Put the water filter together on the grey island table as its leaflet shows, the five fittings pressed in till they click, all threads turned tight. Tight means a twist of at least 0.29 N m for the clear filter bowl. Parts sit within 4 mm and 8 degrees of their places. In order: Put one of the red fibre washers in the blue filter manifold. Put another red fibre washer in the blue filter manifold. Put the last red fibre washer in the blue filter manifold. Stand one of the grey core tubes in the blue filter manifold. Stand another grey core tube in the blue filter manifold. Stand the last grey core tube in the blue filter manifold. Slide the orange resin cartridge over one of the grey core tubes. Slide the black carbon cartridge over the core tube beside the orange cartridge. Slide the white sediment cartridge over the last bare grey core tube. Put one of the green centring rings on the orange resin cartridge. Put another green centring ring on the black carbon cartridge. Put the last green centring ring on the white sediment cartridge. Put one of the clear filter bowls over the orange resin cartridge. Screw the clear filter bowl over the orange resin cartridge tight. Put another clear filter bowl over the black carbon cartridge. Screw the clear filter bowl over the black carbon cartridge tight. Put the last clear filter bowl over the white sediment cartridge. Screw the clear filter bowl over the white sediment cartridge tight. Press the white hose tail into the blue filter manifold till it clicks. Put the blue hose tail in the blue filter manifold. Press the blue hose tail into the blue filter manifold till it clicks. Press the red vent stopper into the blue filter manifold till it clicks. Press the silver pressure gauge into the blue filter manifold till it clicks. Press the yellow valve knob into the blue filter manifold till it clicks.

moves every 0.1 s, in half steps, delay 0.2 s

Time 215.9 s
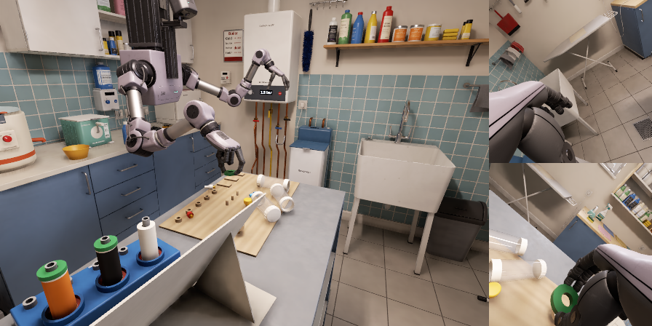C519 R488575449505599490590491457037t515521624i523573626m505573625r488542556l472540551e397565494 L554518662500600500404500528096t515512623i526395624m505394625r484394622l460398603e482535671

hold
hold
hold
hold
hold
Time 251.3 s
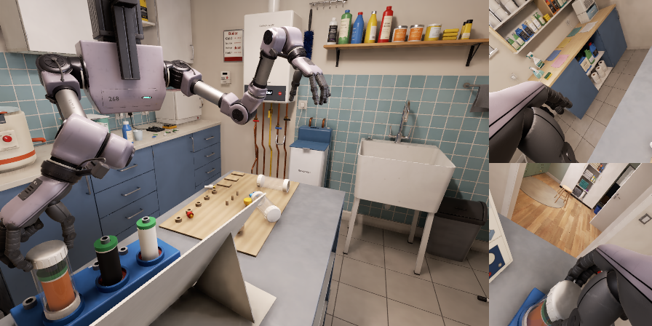C519 R409577346501600500434500425049t515511624i523575625m505576625r488543556l472540551e384555433 L550518469500600500439500579096t515512623i526395624m505394625r484394622l460398603e498535516

R499500502500572500500t501519498i499491499m500491498
R498500504500540500500t500506500i500497500m500497500
Rt501500500i500501500m500501500
R499502502503496499500t500499500
R502502501501488498500i500501500m500501500
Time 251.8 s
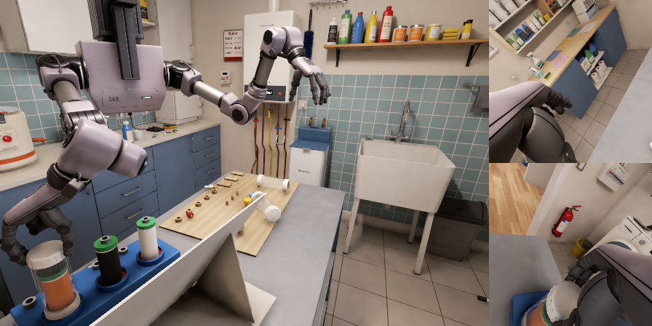C519 R409577346500600499403499475051t515510624i523575626m505576626r488543556l472540551e391535423 L550518469500600500439500579096t515512623i526395624m505394625r484394622l460398603e498535516

R503502499500466500500t499500500i500501500m500501500
R503502499500440500500t499498500i500503500m500503500
R502500501500418500500t500495500i501508500m500508500r500499503l500499502
R500500500500402500500t500497500i501507500m500506500r500498506l501498505
R500500500500398500500t500501500i500504500r500498508l501497506
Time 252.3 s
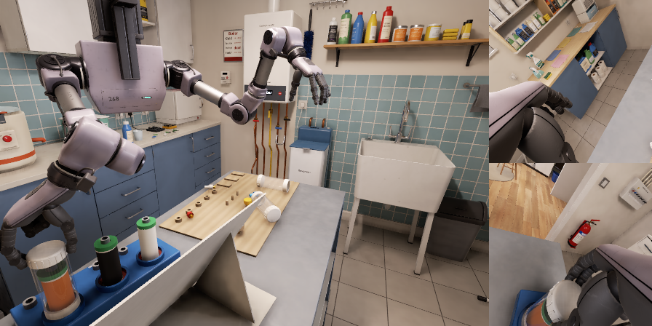C519 R409577346500600500416500446056t515508624i523579626m505579626r488543556l472540551e389543427 L550518469500600500439500579096t515512623i526395624m505394625r484394622l460398603e498535516

R500500500498396499500t500503500l500499505
R502500501498396499500t500504500r500500504l500500504
R502500501500396500500r500500502
R502500501500396500500r500500502l500500502
R500500500500396500500
